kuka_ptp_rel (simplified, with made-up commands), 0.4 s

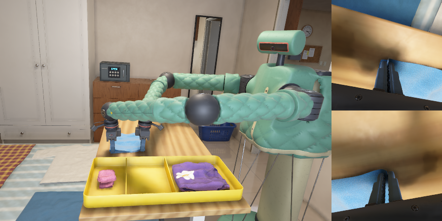R joints 89 25 -99 98 -97 81 -106, 774 21 18, 6 -3 -100, -1 100 -3, 8. L joints 93 19 -106 72 101 -76 -128, 925 27 15, -6 -4 -100, 2 -100 3, 2. Torso joints 625. Base. Camera 862 1107 546, -17 -95 -28, -98 16 7

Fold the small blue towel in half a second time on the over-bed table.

R: PTP_REL {A1 0.63, A2 0.12, A3 0.41, A4 0.34, A5 0.57, A6 0.59, A7 0.07}
R: GRIP(4.2)
L: PTP_REL {A1 1.47, A2 0.06, A3 -0.92, A4 0.51, A5 1.33, A6 0.05, A7 0.06}
L: GRIP(4.5)
SET_torso({t1 -4.4})
